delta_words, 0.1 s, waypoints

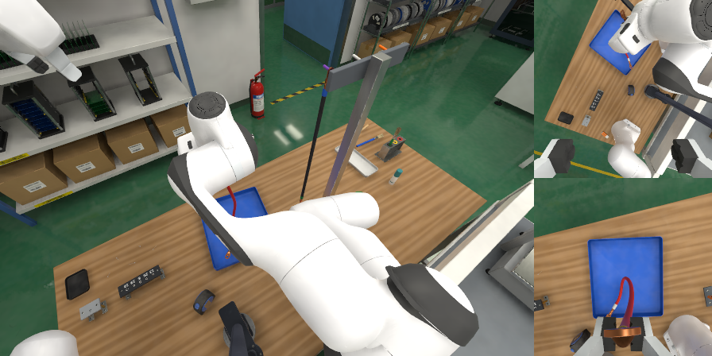R -146 518 464, -12 93 34, 94 1 33, 11. L -303 161 320, 26 95 16, 86 -15 -49, 80. Camera 1666, 0 79 61, 100 0 0

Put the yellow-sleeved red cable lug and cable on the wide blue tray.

R left 8 down 19 near 3 tipnear 4 cw 4 tipright 1 close 11 L right 0
